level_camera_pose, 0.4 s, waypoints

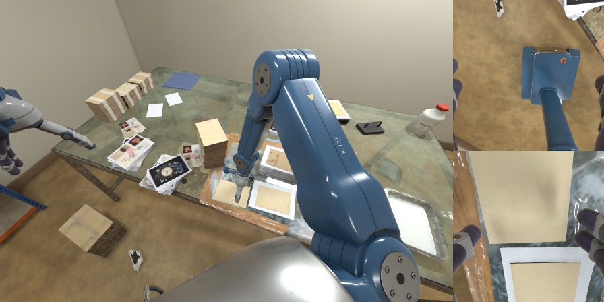R 70 715 358, -2 100 -2, 29 2 96, 92, tips 0 -55 146, 12 53 147, -12 53 147. L -405 321 247, 0 100 0, 90 0 43, 126, tips 0 75 145, 12 -74 147, -12 -74 147. Camera 768, 1 78 63, 100 -1 0
R517679339498600498529502596092t500500500i500500500m500500500 L399580312500600500590500543126t500500500i500500500m500500500

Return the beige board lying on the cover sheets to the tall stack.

R549679335500600499529501596092i500501500m500501501
